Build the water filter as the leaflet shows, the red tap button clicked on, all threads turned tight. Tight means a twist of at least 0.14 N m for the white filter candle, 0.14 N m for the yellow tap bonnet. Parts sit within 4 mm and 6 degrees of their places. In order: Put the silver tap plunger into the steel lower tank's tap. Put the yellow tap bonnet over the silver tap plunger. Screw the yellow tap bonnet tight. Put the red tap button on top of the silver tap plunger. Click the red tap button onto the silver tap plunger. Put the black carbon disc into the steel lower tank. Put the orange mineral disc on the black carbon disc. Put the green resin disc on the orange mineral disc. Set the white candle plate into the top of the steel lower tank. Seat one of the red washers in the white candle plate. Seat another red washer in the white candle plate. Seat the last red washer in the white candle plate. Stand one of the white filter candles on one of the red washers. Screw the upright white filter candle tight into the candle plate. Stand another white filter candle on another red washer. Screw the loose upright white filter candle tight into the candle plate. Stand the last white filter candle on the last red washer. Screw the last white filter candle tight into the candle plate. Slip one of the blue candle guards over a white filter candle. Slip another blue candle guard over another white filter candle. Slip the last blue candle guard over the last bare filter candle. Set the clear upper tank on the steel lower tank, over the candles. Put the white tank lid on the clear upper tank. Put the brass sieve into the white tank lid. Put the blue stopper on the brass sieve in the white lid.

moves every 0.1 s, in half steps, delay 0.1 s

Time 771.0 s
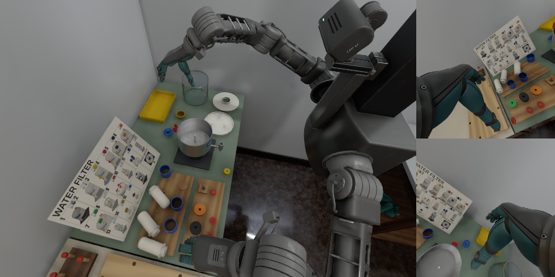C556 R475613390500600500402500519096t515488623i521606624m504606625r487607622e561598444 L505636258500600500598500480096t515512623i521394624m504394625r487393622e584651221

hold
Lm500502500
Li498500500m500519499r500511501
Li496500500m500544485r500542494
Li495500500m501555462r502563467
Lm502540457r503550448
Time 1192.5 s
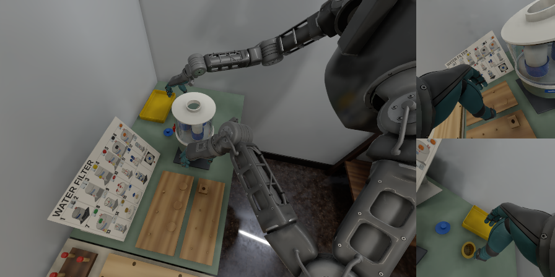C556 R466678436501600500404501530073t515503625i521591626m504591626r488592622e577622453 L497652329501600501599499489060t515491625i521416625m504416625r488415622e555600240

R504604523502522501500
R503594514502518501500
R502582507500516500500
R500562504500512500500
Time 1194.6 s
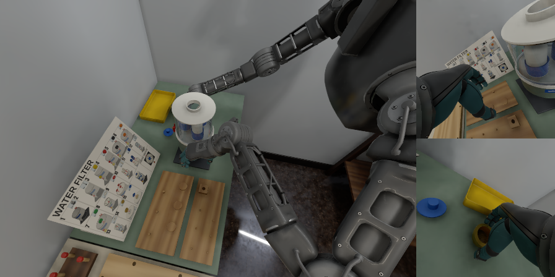C556 R467712439501600501411500546064t515507625i521587626m504586626r488586622e568622436 L497652329501600501599499489060t515491625i521416625m504416625r488415622e555600240

Rt500510500i500490500m500495500r500495500
Rt500498500i500496500m500499500r500495500
Rt500500499i500500499m500498499r500495500
Rt501505499i500498499m500497499
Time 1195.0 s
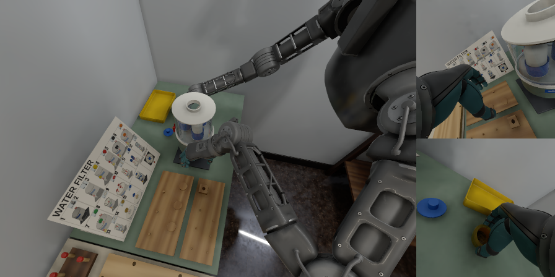C556 R467712439501600501411500546055t515510625i521581626m504580626r488577622e568622436 L497652329501600501599499489060t515491625i521416625m504416625r488415622e555600240

Rt501511499i500497499m500496499
Rt500511499i500495500
Rt500512499i500493500m500494499r500498500
Rm500493499
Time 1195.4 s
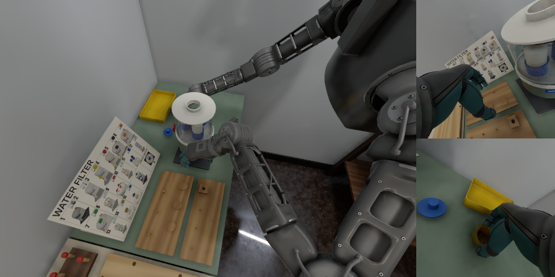C556 R467712439501600501411500546052t515513624i521580625m504580625r488575622e568622436 L497652329501600501599499489060t515491625i521416625m504416625r488415622e555600240

hold
Rt500512499
R500496500
R500474500500498500500
R500446500500494500500
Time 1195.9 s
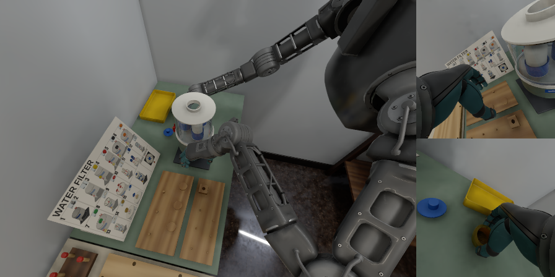C556 R467712439501600501411500546052t515512624i521579625m503579625r488573622e570622437 L497652329501600501599499489060t515491625i521416625m504416625r488415622e555600240

R500420500500490500500e535508554
R501404498500486500500
R500396494500484500500
R502392490500482500500
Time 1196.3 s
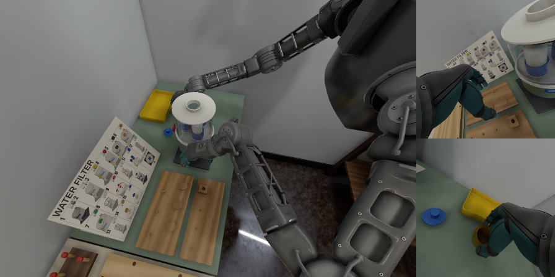C556 R467695439501600501408500539052t515512624i521579625m503579625r488573622e576623448 L497652329501600501599499488060t515491625i521416625m504416625r488415622e555600240

R503388486498482499500
R507388483498480499500
R506390479500480500500
R508392473501480498500e496478533
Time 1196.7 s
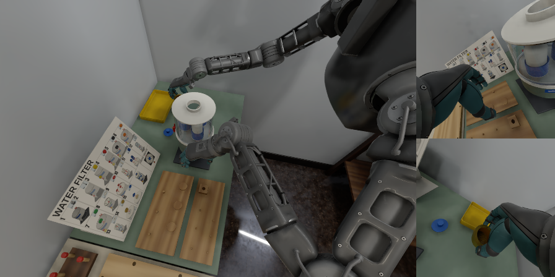C556 R467675436500600501404500528052t515512624i521579625m503579625r488573622e578622454 L497652329501600501599499488060t515491625i521416625m504416625r488415622e555600240

R510392469500480500500e491476529
R512394464500478500500e489478523
R517398457500478500500e485480516
R518402449499480497500
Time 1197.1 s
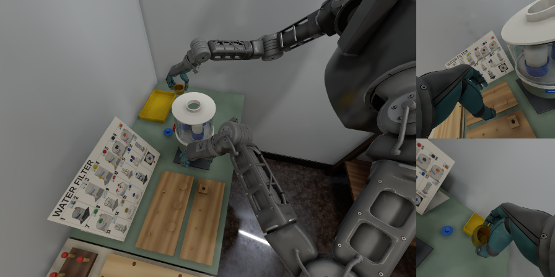C556 R470650429500600501401500511052t515512624i521579625m503579625r488573622e577617461 L497652329501600501599499489060t515491625i521416625m504416625r488415622e555600240

R520406443499480497500
R523412436500480500500
R528418429500478500500
R531428422500480500500
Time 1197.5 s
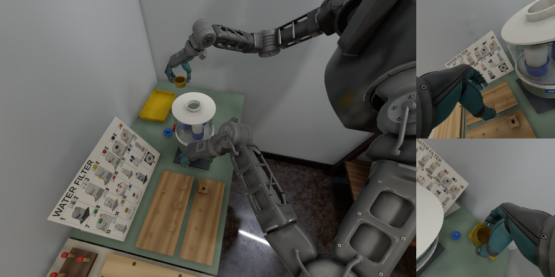C556 R474633418500600501400500498052t515512624i521579625m503579625r488573622e573614461 L497652329501600501599499489060t515491625i521416625m504416625r488415622e555600240

R532438414500480500500
R535450406500480500500
R537462401498480499500
R537476401499482497500
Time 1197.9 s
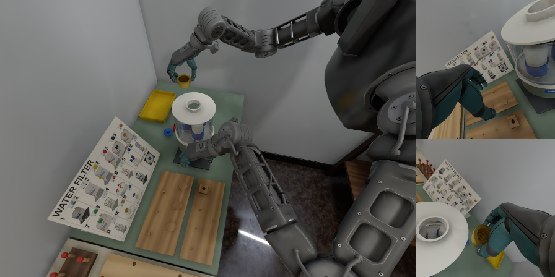C556 R481620401500600502401500484052t515512624i521579625m503579625r488573622e567612456 L497652329501600501599499489060t515491625i521416625m504416625r488415622e555600240

R536492409501484498500
R531506420500488500500
R523516442498490499500
R514520465
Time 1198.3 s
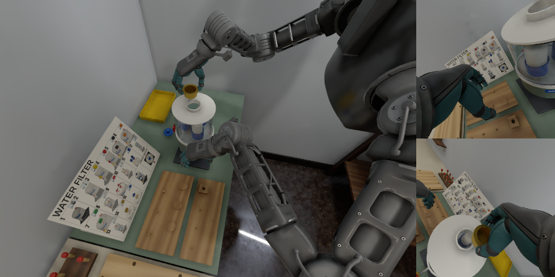C556 R489618380500600501404501472052t515512624i521579625m503579625r488573622e564614447 L497652329501600501599499489060t515491625i521416625m504416625r488415622e555600240

R506514485500496500500
hold
hold
hold
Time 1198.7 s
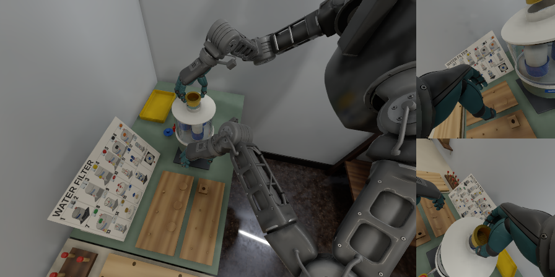C556 R490620377500600501405501469052t515512624i521579625m503579625r488573622e564614446 L497652329501600501599499489060t515491625i521416625m504416625r488415622e555600240

R501504503497500501500
R501508503497500503500
R502512501
R502512501
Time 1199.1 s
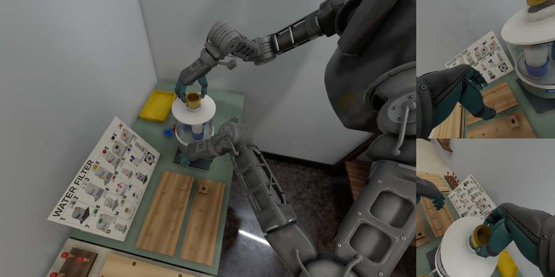C556 R490622377499600500405499469052t515512624i521579625m503579625r488573622e566616447 L497652329501600501599499489060t515491625i521416625m504416625r488415622e555600240

R500516500
R499518502
R500522500
R500522500
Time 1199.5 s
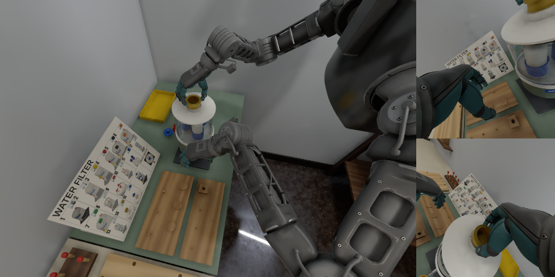C556 R490625378499600500405499469052t515512624i521579625m503579625r488573622e567617447 L497652329501600501599499489060t515491625i521416625m504416625r488415622e555600240

R500518500t499512499i499494499m502493499
R500514500
hold
hold
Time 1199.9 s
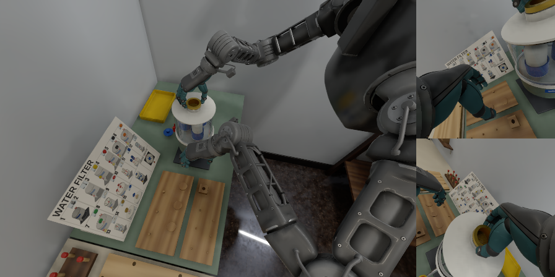C556 R490629378499600500405499469052t514512624i521579625m505579626r488573622e568618447 L497652329501600501599499489060t515491625i521416625m504416625r488415622e555600240

hold
Rt500506500i499497500m500497500
Rt501500500i501500500m499500500
Rt500498500i500502500m500502500r500502500
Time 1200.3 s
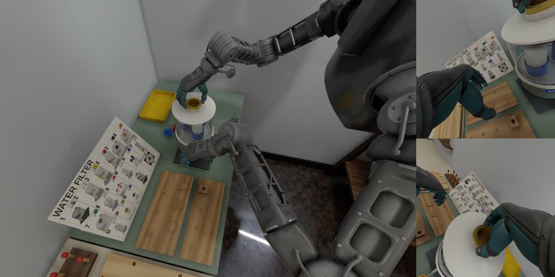C556 R490629378499600500405499469053t514511624i521579625m505579626r488573622e568618447 L497652329501600501599499489060t515491625i521416625m504416625r488415622e555600240

Rt500496500i500504500m500504500r500505500
Rt500493500i500509500m501510500r500515500
Rt500495500i500507500m500508500
Rt500498500
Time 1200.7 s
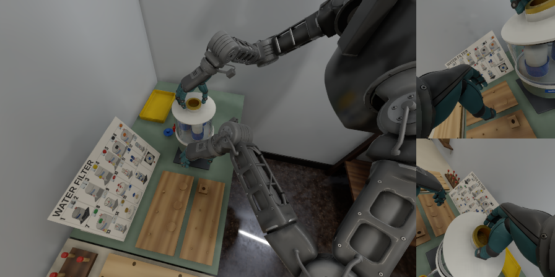C556 R490629378499600500405499469066t515506624i521586625m505586626r488584622e568618447 L497652329501600501599499489060t515491625i521416625m504416625r488415622e555600240

hold
hold
hold
R500480500
R500462500
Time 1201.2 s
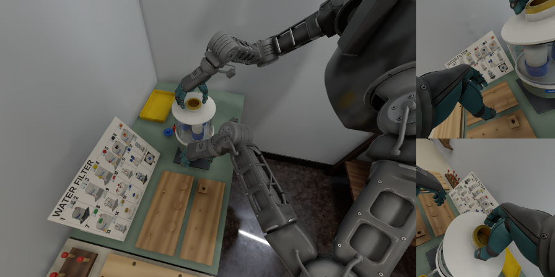C556 R490628378499600500405499469068t515505624i521588625m505589626r488589622e568617447 L497652329501600501599499489060t515491625i521416625m504416625r488415622e555600240

R498456499e480482501
R500468500
R501482503
R502494501
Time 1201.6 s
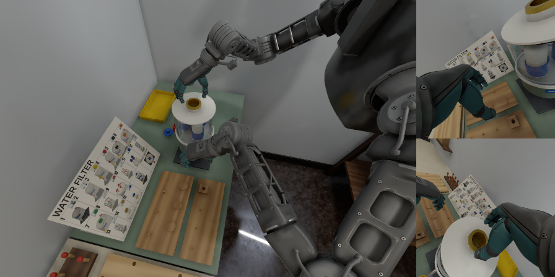C556 R490620378499600500405499469068t515505624i521588625m505589626r488589622e565615447 L497652329501600501599499489060t515491625i521416625m504416625r488415622e555600240

hold
hold
R498500499 B504500500
B515500500
B532499500
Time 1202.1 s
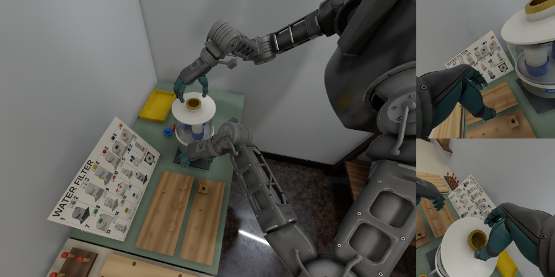C556 R489621378499600500405499469068t515505624i521588625m505589626r488589622e563615448 L495652329501600501599499489060t515491625i521416625m504416625r488415622e553600241

B546499500
B554499500
B553499500
B545499500
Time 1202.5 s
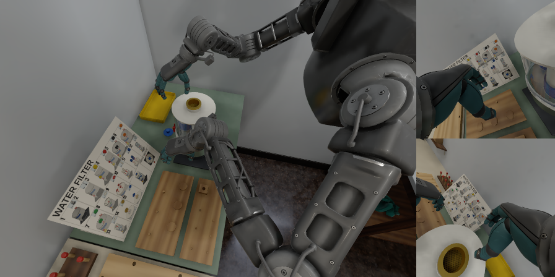C556 R468620382499600500405499469068t515505624i521588625m505589626r488589622e543615452 L475652334500600501599500489060t515491625i521416625m504416625r488415622e534600245

B531499500
B514499500
hold
hold
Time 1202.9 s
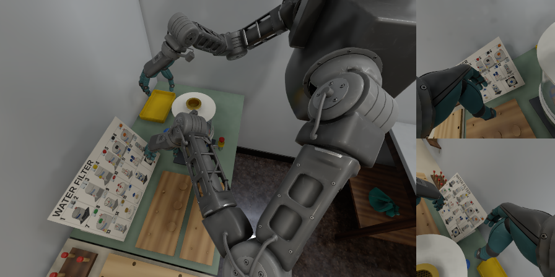C556 R460620384499600500405499469068t515505624i521588625m505589626r488589622e535615454 L466652336501600501599499488060t515491625i521416625m504416625r488415622e525600247

hold
hold
hold
hold
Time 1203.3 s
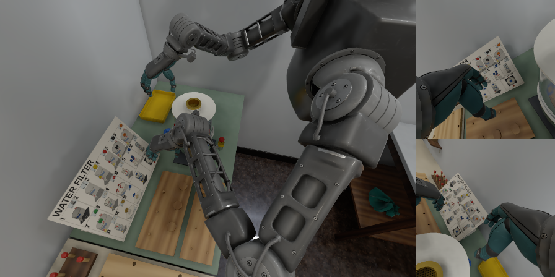C556 R460620384499600500405499469068t515505624i521588625m505589626r488589622e535615454 L467652335501600501599499489060t515491625i521416625m504416625r488415622e526600247

hold
R493486519500496500500t500507500i500494500m499494499r500494500
R485478539500494500500t500513500i500488500m499488499r500488500
R477498560500490500500i500488500m500488500r500488500
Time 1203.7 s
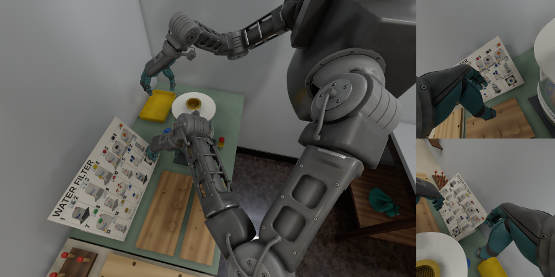C556 R459618388499600500405499467056t515511624i521582625m504583625r488583622e535613456 L467652335501600501599499489060t515491625i521416625m504416625r488415622e526600247

R474532565500488500500t500511500i500489500m500489500r500489500
R478570562501486498500t501502500i500498500m500499500r500495500
R482594551500484500500t501507499i500496500m500498500r500497500
R487608540500482500500t500499500i500499500
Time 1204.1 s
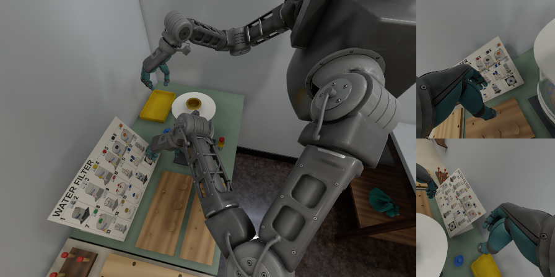C556 R454630400500600500409500458039t515520624i521574625m504575625r488573622e541615463 L467652335501600501599499489060t515491625i521416625m504416625r488415622e526600247

R490612531500482500500t500505499i500495499m500497499
R491612522500482500500t500501500i500499500m500497500
R493614519500482500500t500505500i500497500m500499500
R496614516500482500500t500499500i500501500m500501500
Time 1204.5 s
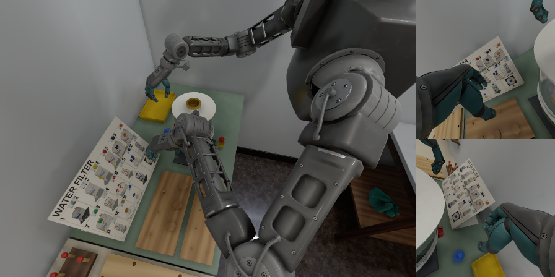C556 R452653405500600500416500446033t515524624i521570625m504572625r488572622e548619465 L467652335501600501599499489060t515491625i521416625m504416625r488415622e526600247

R497614512500482500500i500501500m500499500
R496614509500482500500t500498500
R498614506500482500500
R498614506500484500500
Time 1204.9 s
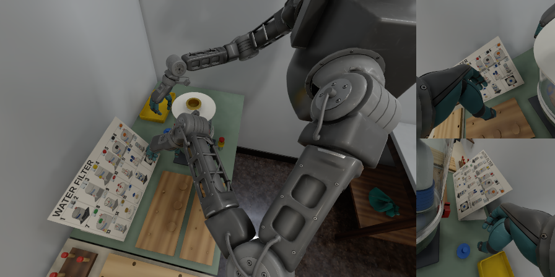C556 R452674407501600500422501437034t515522624i521571625m504571625r488572622e550621463 L467652335501600501599499489060t515491625i521416625m504416625r488415622e526600247

R499610504500484500500
R500598504502486501500
R499582502502488501500
R500568500500492500500
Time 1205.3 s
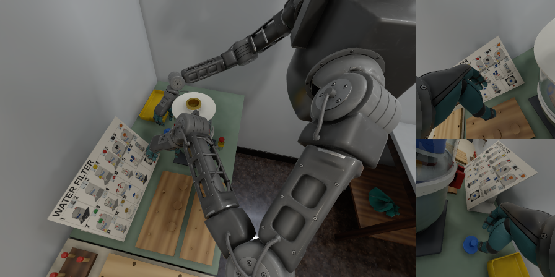C556 R452698408501600500431501428034t515522624i521571625m504571625r488572622e547623455 L467652335501600501599499489060t515491625i521416625m504416625r488415622e526600247

R500552500500494500500
R502530501
hold
hold
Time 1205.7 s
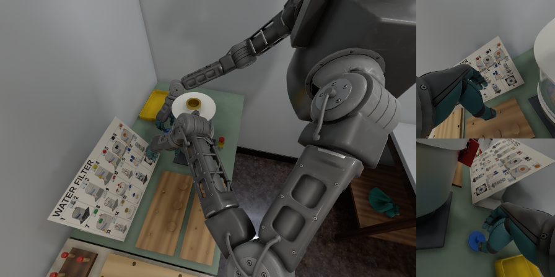C556 R452705408501600500433501426034t515522624i521571625m504571625r488572622e545624452 L467652335501600501599499489060t515491625i521416625m504416625r488415622e526600247

hold
R496508500
R493520502500498500500
R496534500
R498540499
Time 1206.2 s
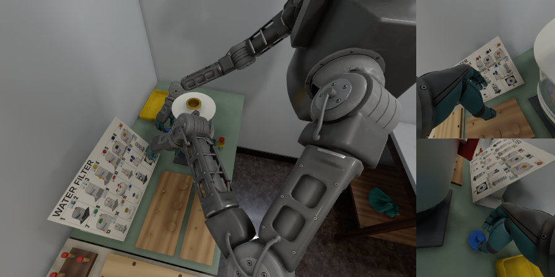C556 R451708409501600500433501426034t515522624i521571625m504571625r488572622e543623449 L467652335501600501599500489060t515491625i521416625m504416625r488415622e526600247

R500534500
R500520500
hold
R500502500
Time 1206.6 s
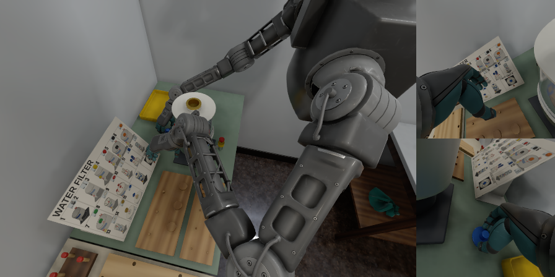C556 R451713409501600500433501426034t515522624i521571625m504571625r488572622e542623445 L467652335501600501599499489060t515491625i521416625m504416625r488415622e526600247

hold
Rt500504500i500496500m500496500r499495500
hold
Ri500496500m500495500r500494500
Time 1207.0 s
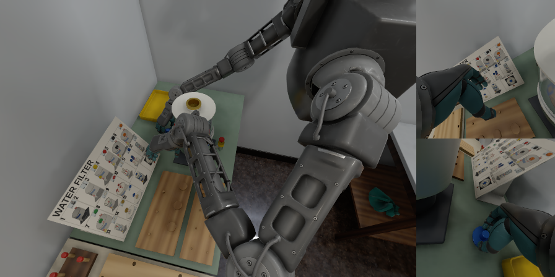C556 R451713409501600500433501426028t515525624i521568625m504568625r487569622e542623445 L467652335501600501599499489060t515491625i521416625m504416625r488415622e526600247

Rt500503500i500496500m500495500r500494500
Rt500503500i500496500m500495500r500494500
Rt500503500i500496500m500495500r500494500
Rt500503500i500496500m500495500r500494500
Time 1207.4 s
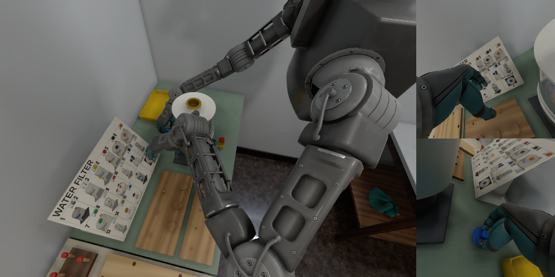C556 R451713409501600500433501426019t515528624i521563625m504562625r487561622e542623445 L467652335501600501599499489060t515491625i521416625m504416625r488415622e526600247

Rt500503500i500496500m500495500
Rt500504500i500496500m500496500
Rt500499500i500495500m500499500
Rt500505499i500498499m500499499r500497500
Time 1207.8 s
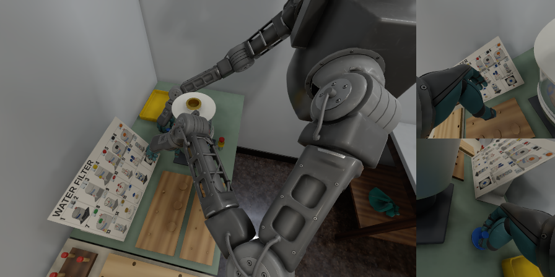C556 R451713408501600500433501426015t515529625i521560626m504559626r487557622e542623445 L467652335501600501599499489060t515491625i521416625m504416625r488415622e526600247

Rt501512496i499495497m500497498
Rt501513496i499496498
hold
Ri500493498m500496498
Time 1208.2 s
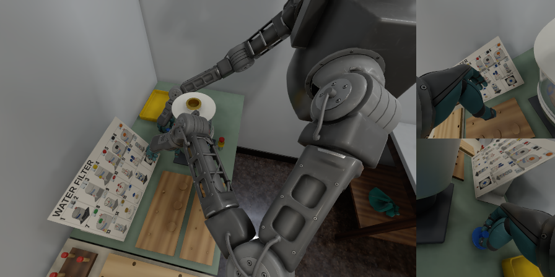C556 R451713409501600500433501426012t516532623i521561625m504559625r487555622e542623445 L467652335501600501599499489060t515491625i521416625m504416625r488415622e526600247

Rt500509498
hold
hold
hold
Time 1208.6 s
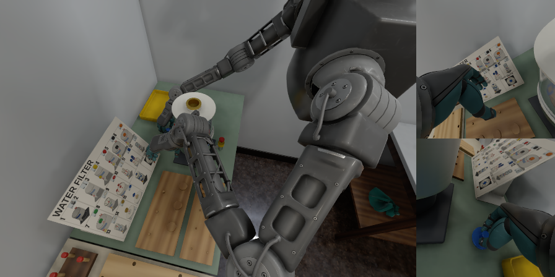C556 R451713409501600500433501426012t516532624i521560625m503559625r487555622e542623445 L467652335501600501599499489060t515491625i521416625m504416625r488415622e526600247

R500472500
R500442500500502500500
R500414500500504500500
R503400499500504500500
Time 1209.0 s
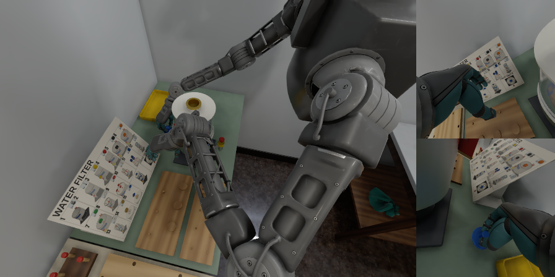C556 R451703409501600501432501427012t516532624i521560625m503559625r487555622e545623452 L467652336501600501599499488060t515491625i521416625m504416625r488415622e526600247

R504390495500504500500t500511497
R504386495501506498500t500513496m501495498e511482549
R507384494501506498500t500514495i499492497
R507382492500506500500t501515495i499491497m501494498
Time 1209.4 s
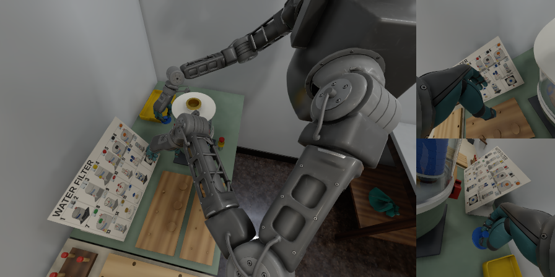C556 R452680407501600501429502429012t515532624i521560625m504559625r487555622e548620462 L467652335501600501599499488060t515491625i521416625m504416625r488415622e526600247

R511384489500506500500
R514384486498506499500
R517384485498506499500
R520386486501506498500
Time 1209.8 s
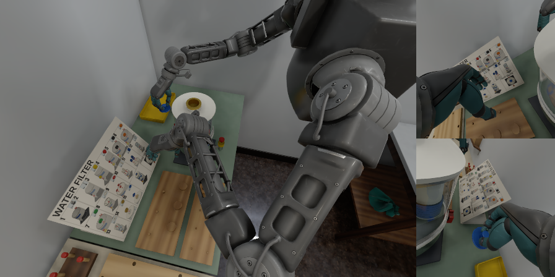C556 R455656405501600501426501433012t515532624i521560625m504559625r487555622e548617468 L467652335501600501599499488060t515491625i521416625m504416625r488415622e526600247

R523388481501506498500
R524388477501506498500
R529390475500506500500
R534392473500506500500
